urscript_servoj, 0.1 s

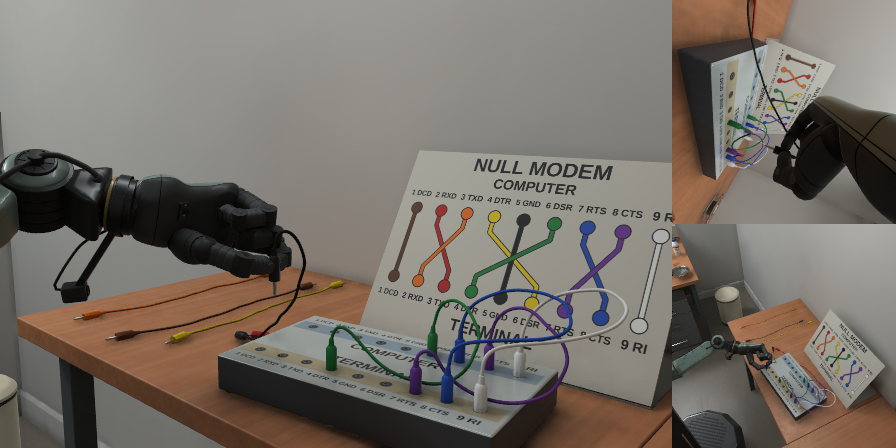R joints 49 -14 120 -60 -51 -21, 216 -455 167, -62 -74 -27, 76 -65 3, 0, tips 22 45 129, 25 67 132, 8 54 76, -14 52 67. Torso joints 695. Base. Camera -465 -399 326, 97 -17 -17, -17 -99 0
servoj([0.8598, -0.2416, 2.0966, -1.0420, -0.8850, -0.3681])
rq_move(255)
set_thumb([0.022, 0.045, 0.129])
set_index([0.025, 0.067, 0.132])
set_middle([0.008, 0.054, 0.076])
set_ring([-0.014, 0.052, 0.067])
set_torso([0.695])
set_base([0.000, 0.000, 0.0000])

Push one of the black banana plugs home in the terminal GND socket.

servoj([1.0217, -0.1889, 1.9715, -0.9825, -0.7076, -0.3985])
set_thumb([0.025, 0.063, 0.118])
set_index([0.028, 0.049, 0.120])
set_base([0.000, 0.000, -0.0003])
